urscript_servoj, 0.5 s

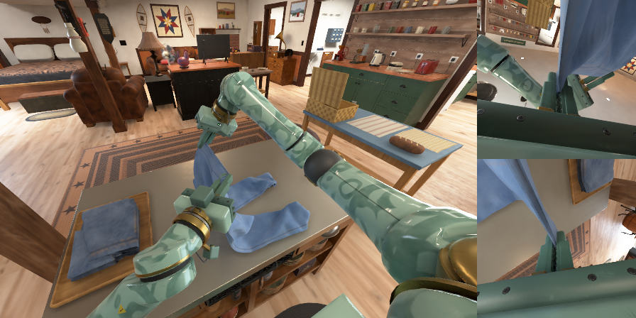R joints 69 26 -38 83 106 -112 -99, 589 -139 1192, 30 46 -83, 0 87 49, 4. L joints 35 8 -64 123 6 -60 -119, 401 -142 1198, 67 -74 -5, 73 67 -10, 4. Torso joints 432. Base. Head -26 37. Camera 116 -38 1490, 72 -35 -60, -44 -90 0
servoj([1.1994, 0.4568, -0.6645, 1.4501, 1.8447, -1.9561, -1.7206]) # right
rq_move(247) # right
servoj([0.6194, 0.1325, -1.1106, 2.1533, 0.1015, -1.0474, -2.0811]) # left
rq_move(246) # left
set_torso([0.432])
set_base([0.000, 0.000, 0.0000])
set_head([-0.4506, 0.6481])

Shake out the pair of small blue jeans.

servoj([1.1832, 0.3578, -0.7660, 1.4418, 1.6786, -1.9291, -1.6800]) # right
rq_move(255) # right
servoj([0.5177, 0.2566, -1.0899, 2.2257, 0.0501, -1.0281, -2.0358]) # left
rq_move(254) # left
set_head([-0.4480, 0.6472])
